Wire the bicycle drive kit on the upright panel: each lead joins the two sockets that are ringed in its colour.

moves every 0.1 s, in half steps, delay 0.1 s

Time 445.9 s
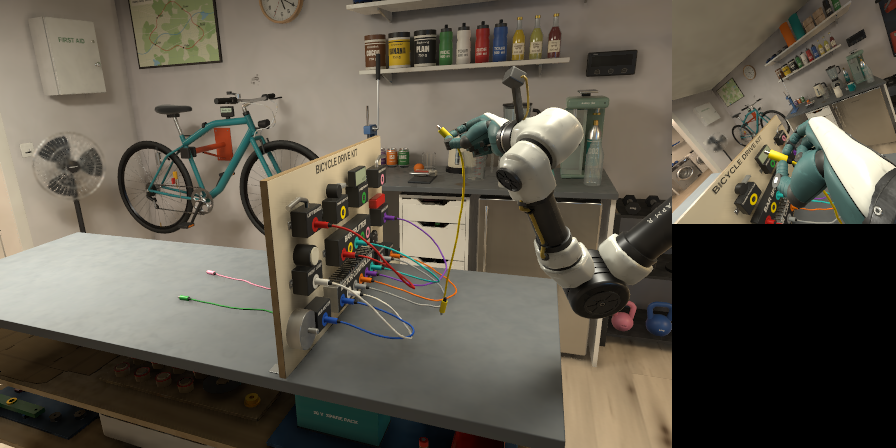C517 R550531478419529551546477586002t518534606i519556608m507546562r490543556l478542551e610594445

hold
hold
hold
hold
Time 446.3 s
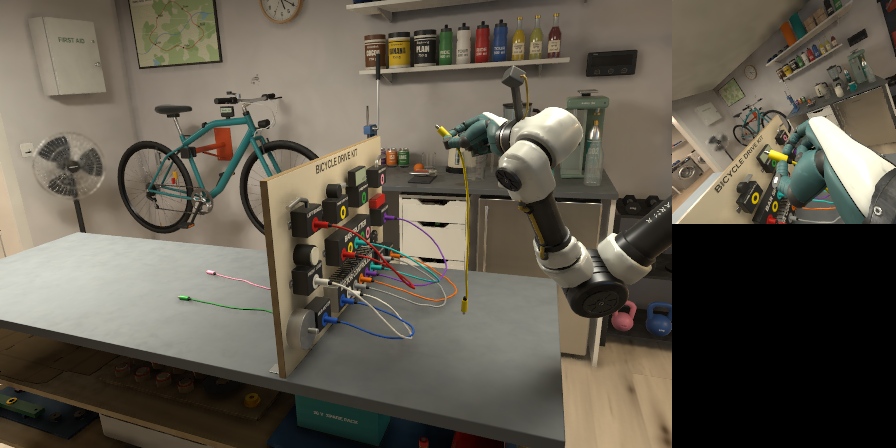C517 R550531477419529551545477586002t518534606i519556608m507546562r490543556l478542551e609594446

hold
R511506491499498498500
R523516484497498495500
R526530482495496491500
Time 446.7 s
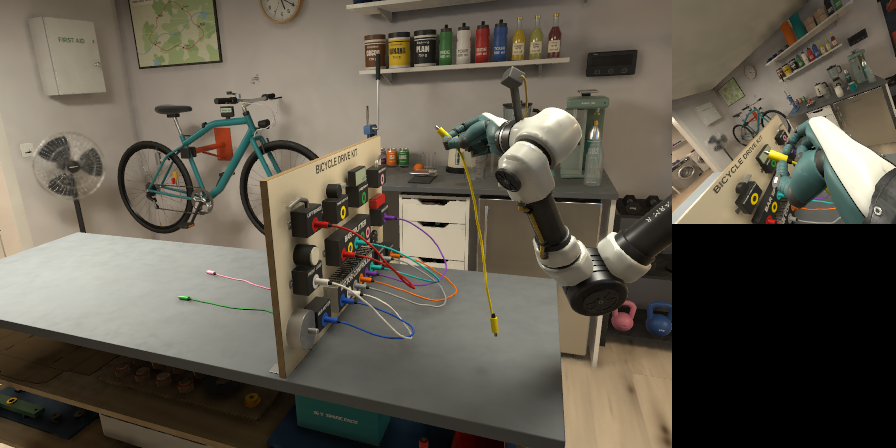C517 R550532478419530550545477586002t518534606i519556608m507546562r490543556l478542551e610594447

R521540485494496490500
R506558494493496488500
R489574504492496486500
R471586517490494483500
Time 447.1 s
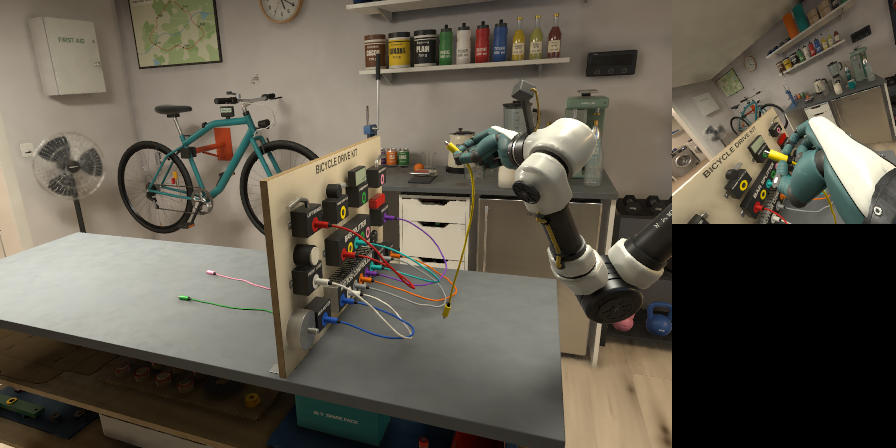C517 R554540475420537547541478588002t518534606i519556608m507546562r490543556l478542551e617598446

R460590526486494480500
R452588536483496480500
R447586544480498479500t500506497i502493496
R445578552478500478500t500507497
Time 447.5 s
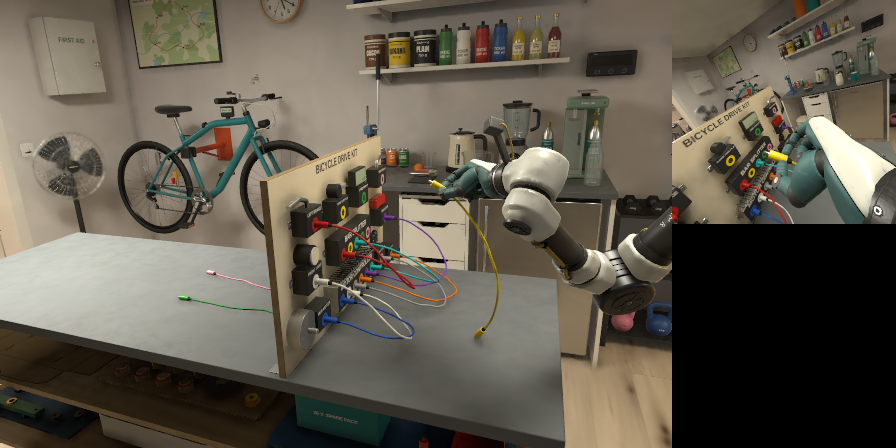C517 R547559481423550540536481591002t518534606i519556608m507546562r490543556l478542551e626597455

R445576556474504476500t500508496i502491495
R450570560471506475500t501509496i501490494
R456566559469508476500t501510495
R463558555468510477500
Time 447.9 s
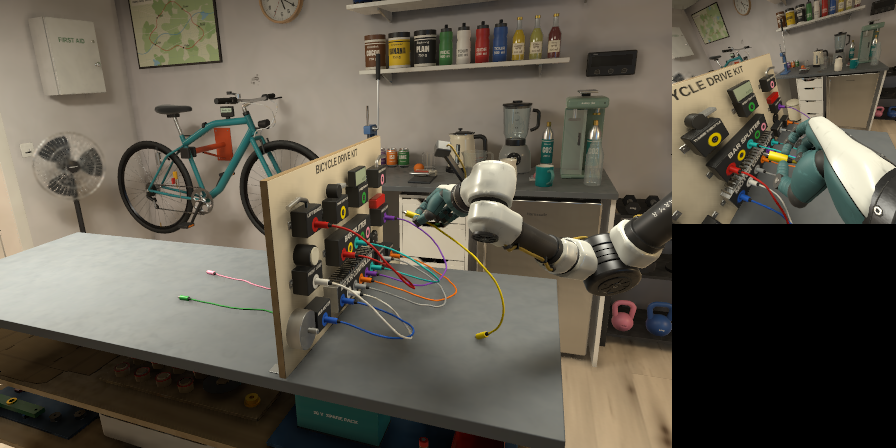C517 R536576492433568532535491593001t517534606i519556608m507546562r490543556l478542551e624592463

R467554550469512479500i502490494
R471548545471514478500
R473546540473514479500
R462544534480510486500
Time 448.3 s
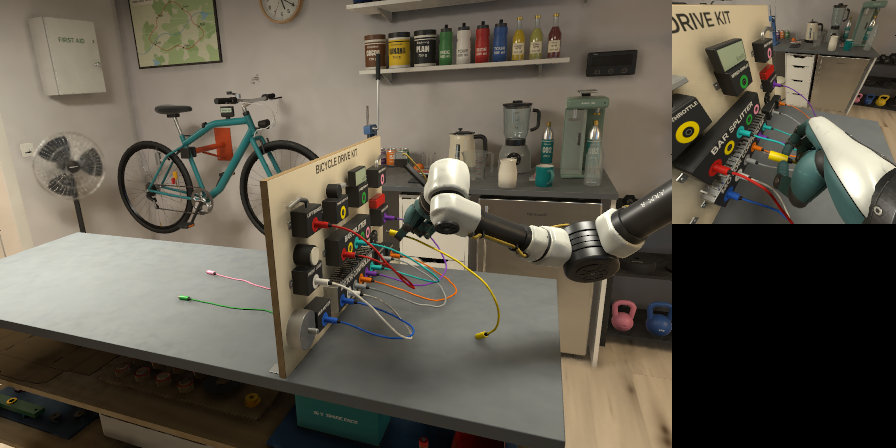C517 R530588502447582520542505590001t517534606i519556608m507546562r490543556l478542551e615586465

R453542530489506493500
R452532522
R458518516
R467510511
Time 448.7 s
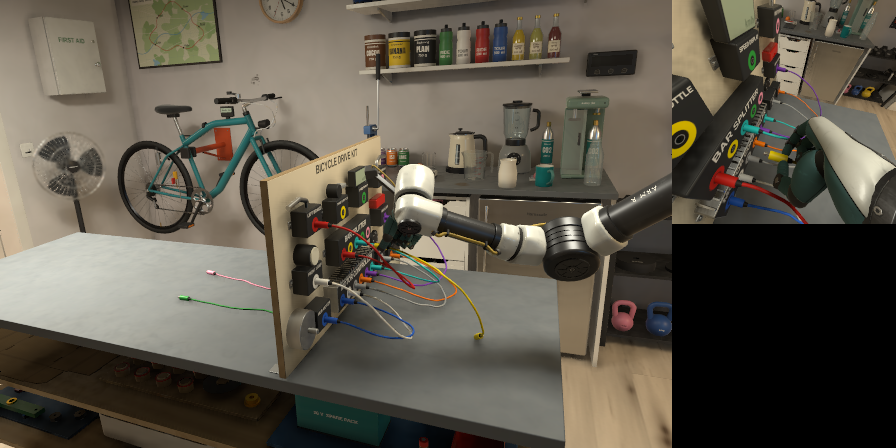C517 R521597509454588514548511587001t517534606i519556608m507546562r490543556l478542551e604582460

R476504510t502508496i502491495
R489500504t501507497i501492496
Rt501504498i501495497
R502496499
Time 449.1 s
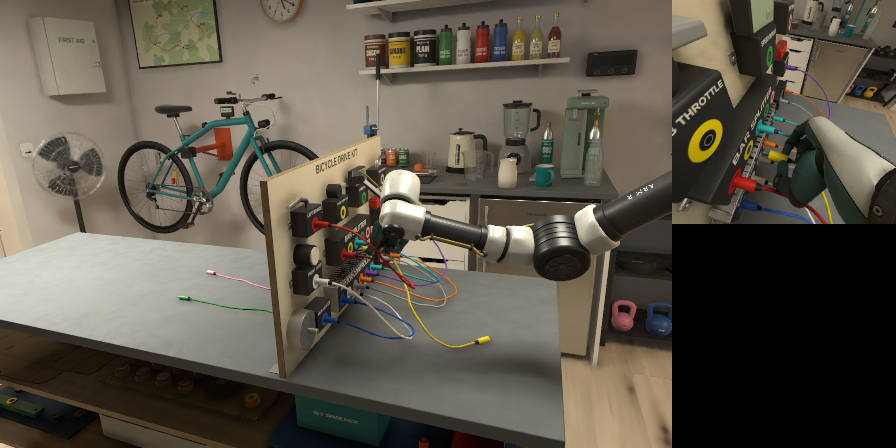C517 R516599511454588514547511587001t518534606i519556608m507546562r490543556l478542551e599580456

hold
hold
hold
hold
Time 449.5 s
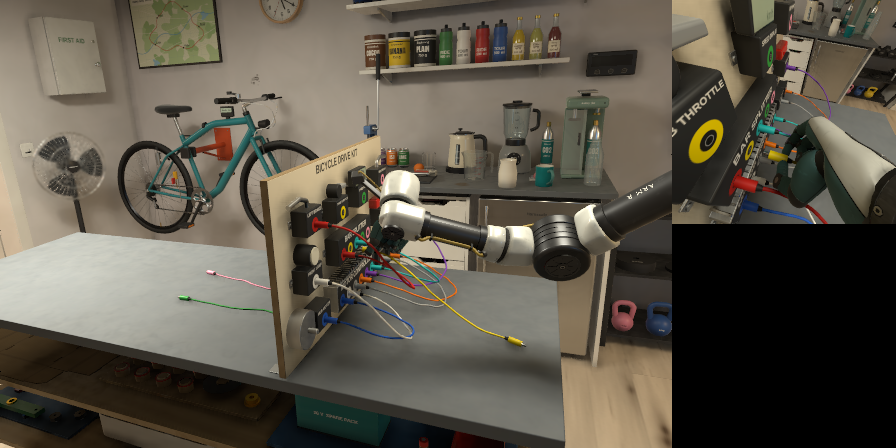C517 R516600511454587515547510588002t518534606i519556608m507546562r490543556l478542551e599580456

hold
R501496497
R493494500
R482494501502498499500
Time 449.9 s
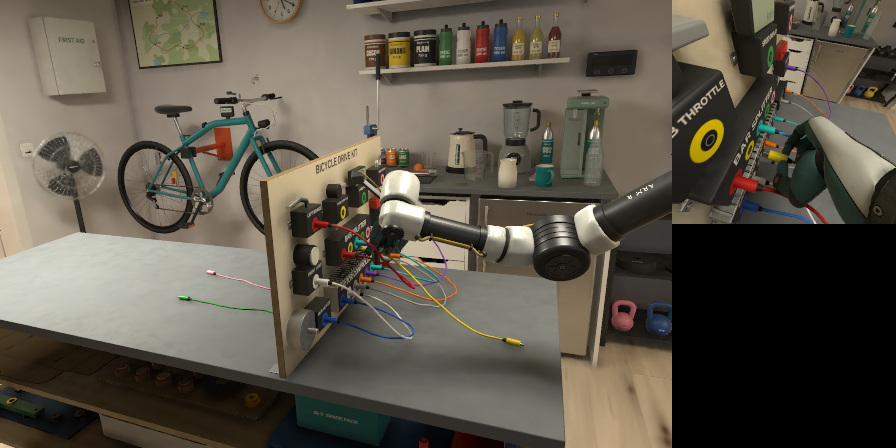C517 R515600511454587515547510588002t518534606i519556608m507546562r490543556l478542551e599580456

R479494503
R483496503
R489496504
R490494503
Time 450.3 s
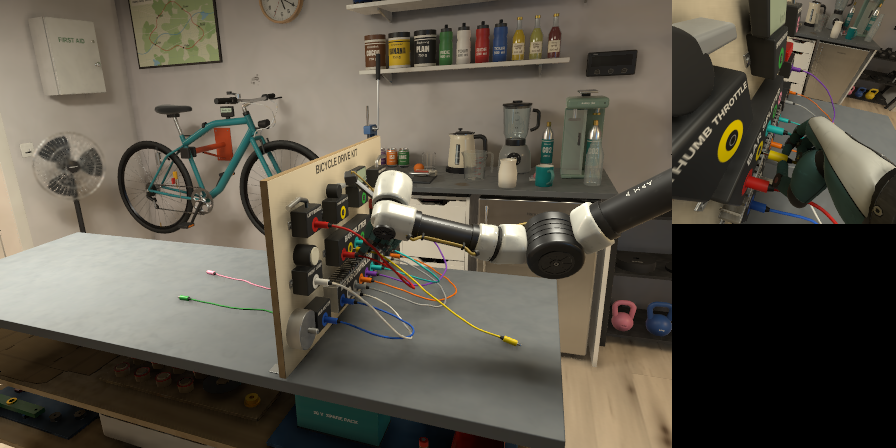C517 R512599512454588515547510588002t518534606i519556608m507546562r490543556l478542551e595578454

R492496502
R491496501
Rt501505498i501494497
Rt501506498i501492497
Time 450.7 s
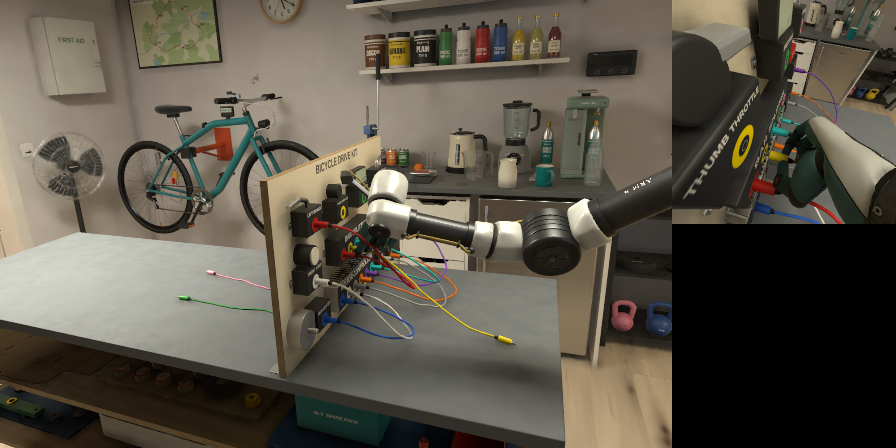C517 R510599513454588515547510588001t517535606i519557608m507546562r490543556l478542551e592576453

R497498499t501507497i501491496
Rt502508496i502490495
Rt502510495i502490494
R493496500t503516492i503484490m500499501r500500501
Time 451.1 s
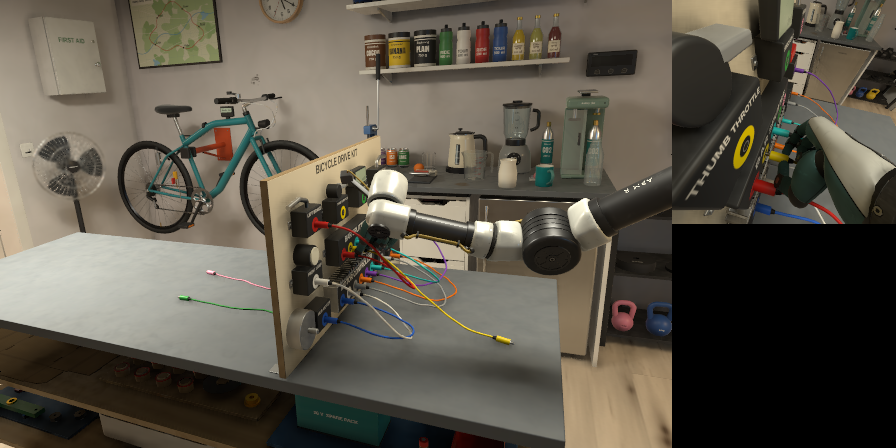C517 R510599513454588515547510588001t517535606i518556608m507546562r490543556l478542551e592575453

R483494503t504522486i505478484
R477494504t504523486
R472494503t505522486i505477483r500500499
R473494502
